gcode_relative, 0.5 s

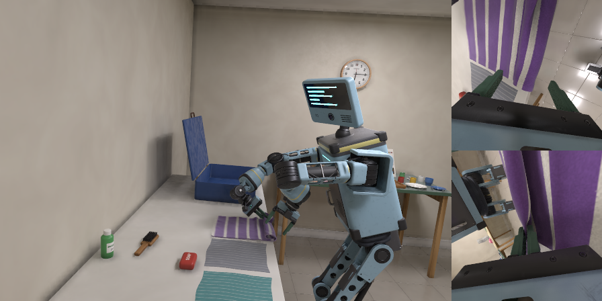R 413 -96 34, -78 0 -62, 62 1 -78, 5. L 368 84 58, 50 1 -87, -87 -2 -50, 95. Base. Camera 515 1604 662, 8 -98 -16, -99 -9 6

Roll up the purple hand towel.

T1 G91 G1 X0.0 Y0.0 Z0.0 A0.0 B0.0 C0.0 S0.0
T2 G91 G1 X0.6 Y0.2 Z-29.9 A0.5 B-17.6 C-0.1 S94.6
